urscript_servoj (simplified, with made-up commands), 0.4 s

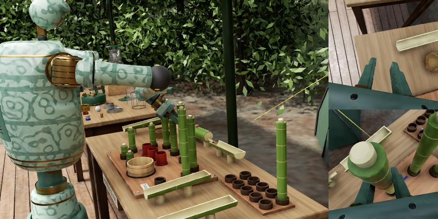R joints 85 25 -106 99 80 -120 -14, 539 -191 194, 52 -49 -70, -69 -72 -1, 31. L joints 116 70 -119 128 96 -107 -36, 426 389 288, 30 37 -88, 79 -62 1, 28. Torso joints 375. Base. Camera -402 -1567 660, 51 83 -23, 84 -54 -8
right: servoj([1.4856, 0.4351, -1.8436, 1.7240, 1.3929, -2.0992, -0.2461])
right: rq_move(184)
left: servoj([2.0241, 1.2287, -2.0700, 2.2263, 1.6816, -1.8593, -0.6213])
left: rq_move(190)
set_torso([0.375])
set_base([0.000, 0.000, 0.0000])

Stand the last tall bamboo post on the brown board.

right: servoj([1.4728, 0.4264, -1.8503, 1.7136, 1.3795, -2.0958, -0.2408])
right: rq_move(254)
